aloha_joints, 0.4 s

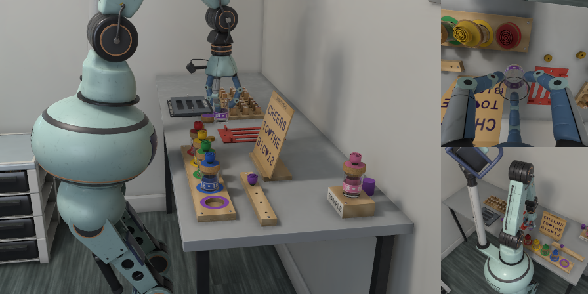R joints -12 11 142 -2 20 -51, 280 63 160, 0 1 -100, 43 90 1, 42, tips 0 -29 146, 24 14 146, -26 15 146. Torso joints 290. Base. Camera 37 -1360 594, 16 92 -37, 99 -17 1
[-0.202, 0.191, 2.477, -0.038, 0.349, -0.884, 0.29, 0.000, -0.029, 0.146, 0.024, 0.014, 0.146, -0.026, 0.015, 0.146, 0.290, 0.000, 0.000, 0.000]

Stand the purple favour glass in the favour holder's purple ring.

[0.130, 0.151, 2.484, 0.048, 0.385, -1.326, 0.19, 0.000, -0.014, 0.141, 0.004, 0.003, 0.137, -0.005, 0.003, 0.137, 0.290, 0.000, 0.000, 0.000]
